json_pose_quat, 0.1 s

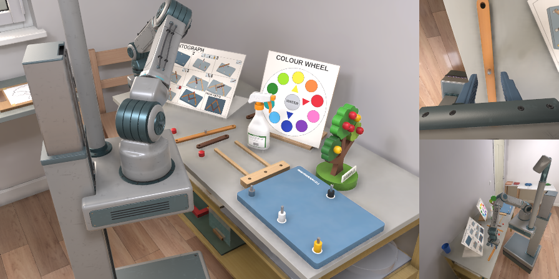R 120 568 54, 0 0 -100, 98 21 0, 40. Camera 1 -1087 852, 19 83 -52, 97 -25 -4
{"arm": {"position": [0.120, 0.568, 0.054], "rotation": [0.000, 0.627, 0.779, -0.002], "gripper": 0.040}}

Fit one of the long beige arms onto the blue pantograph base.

{"arm": {"position": [0.121, 0.568, 0.047], "rotation": [0.000, 0.627, 0.779, -0.001]}}
